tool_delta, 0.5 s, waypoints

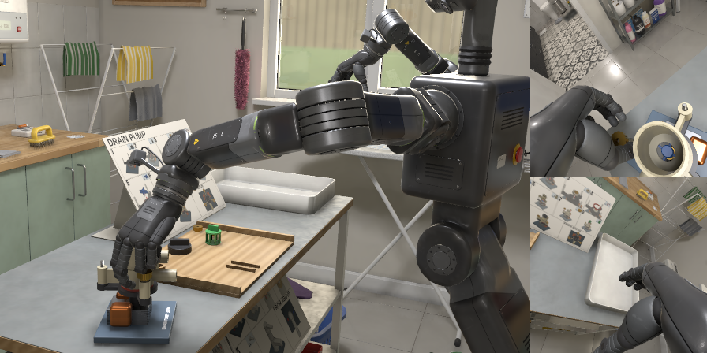R 236 170 1681, 0 100 0, -79 0 61, 96, tips 15 -12 123, 21 106 124, 4 106 125, -13 107 122, -28 104 102. L -202 412 975, -5 99 13, 53 -8 84, 33, tips 20 -22 124, 23 -70 125, 6 -70 126, -10 -40 66, -21 -39 60. Base. Camera 539, 1 23 97, 100 -4 0

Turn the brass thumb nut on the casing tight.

R501499500 L478485496500500500501t494501500i500501500m500500500r500500500l500500500 B500500500
